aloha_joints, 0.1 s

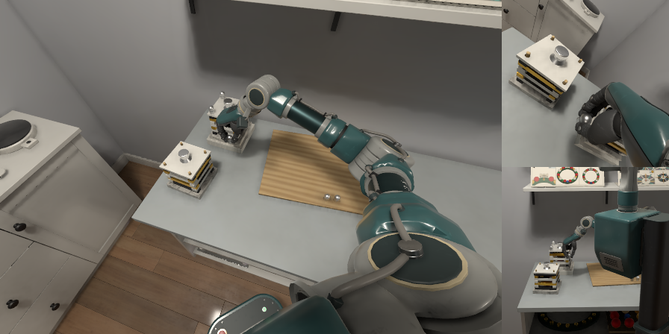R joints 46 48 -43 92 71 -65 -14, 593 -194 159, -1 0 -100, 74 68 -1, 8, tips 16 37 124, 20 62 127, 4 59 127, -10 40 66, -21 39 60. Torso joints 760. Base. Head -26 54. Camera 119 -37 672, 53 -26 -81, -44 -90 0
[0.802, 0.843, -0.754, 1.604, 1.237, -1.136, -0.251, 0.08, 0.016, 0.037, 0.124, 0.020, 0.062, 0.127, 0.004, 0.059, 0.127, -0.010, 0.040, 0.066, -0.021, 0.039, 0.060, 0.760, 0.000, 0.000, 0.000, -0.459, 0.936]

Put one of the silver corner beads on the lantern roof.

[0.865, 0.739, -0.796, 1.635, 1.131, -1.190, -0.098, 0.00, 0.015, 0.056, 0.117, 0.019, 0.051, 0.124, 0.005, 0.046, 0.121, -0.010, 0.041, 0.067, -0.021, 0.039, 0.060, 0.760, 0.000, 0.000, 0.000, -0.459, 0.936]
